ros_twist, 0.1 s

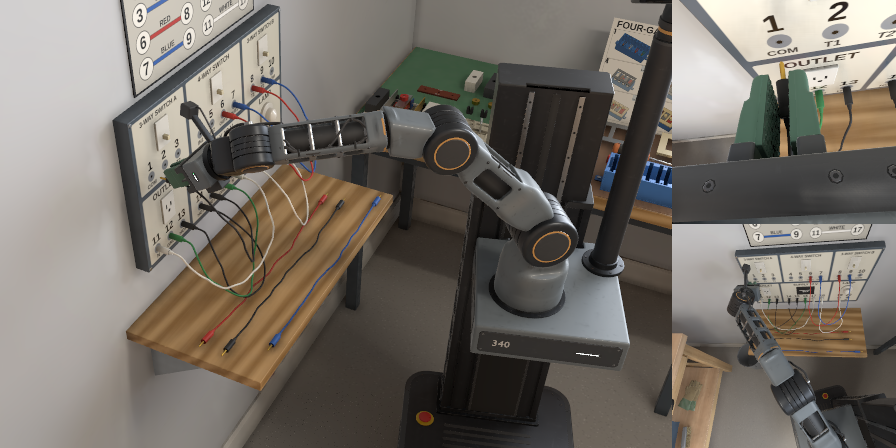R 194 -682 344, -23 -81 -54, -96 28 -1, 11. Base. Camera 1388 -236 1213, -78 -10 -62, -15 99 3

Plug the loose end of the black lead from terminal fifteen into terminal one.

twist: {linear: {x: 0.003, y: -0.012, z: -0.008}, angular: {x: -0.04, y: 0.01, z: 0.02}}
gripper: {position: 0.000}
cmd_vel: {linear: {x: 0.000, y: 0.000}, angular: {z: 0.00}}
